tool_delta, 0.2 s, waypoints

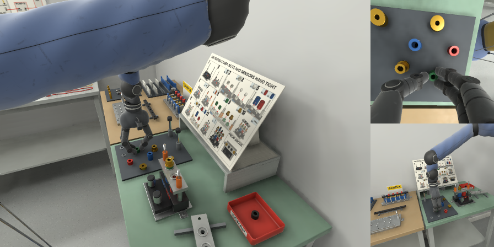R -211 552 712, -5 100 -2, -92 -6 -39, 11, tips 0 -19 177, 15 15 179, -15 15 179. Camera 1435, -1 53 85, 100 2 0

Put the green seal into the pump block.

R500499500500500500489t500510496i500493497m500493497
